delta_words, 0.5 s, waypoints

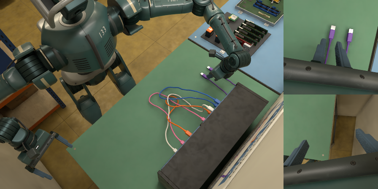R -359 775 184, 46 85 -24, -45 0 -89, 110. L 247 899 595, -30 90 31, 74 1 68, 23. Base. Camera 1807, -8 87 49, 100 9 0

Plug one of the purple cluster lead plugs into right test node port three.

R right 0 L left 15 down 43 away 17 ccw 1 B500500500
